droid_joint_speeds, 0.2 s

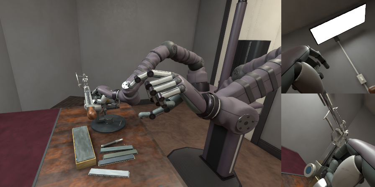R joints -26 75 -11 60 70 -69 -52, 818 -94 159, 59 -47 -66, 51 -41 75, 0, tips 22 46 89, 15 45 142, 6 35 80, -9 32 71, -22 31 63. L joints 69 39 50 107 -62 -53 5, 722 424 362, 90 -29 -32, -34 0 -94, 45, tips 15 1 140, 15 -84 140, 7 -35 80, -9 -32 70, -22 -32 63. Torso joints 539. Camera 838 744 500, -33 -88 -33, -94 33 4

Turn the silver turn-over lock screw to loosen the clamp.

[-0.07, -0.37, -0.26, 0.93, -1.00, 0.60, 0.92, 1.00, 0.000, 0.000, 0.000, 0.000, -0.005, -0.002, 0.000, 0.000, 0.000, 0.000, 0.000, 0.000, 0.000, 0.000, 0.000, -0.01, 0.01, 0.00, -0.01, 0.00, 0.01, 0.00, 0.61, 0.000, 0.000, 0.000, 0.000, 0.000, 0.000, 0.000, 0.000, 0.000, 0.000, 0.000, 0.000, 0.000, 0.000, 0.000, -0.001]
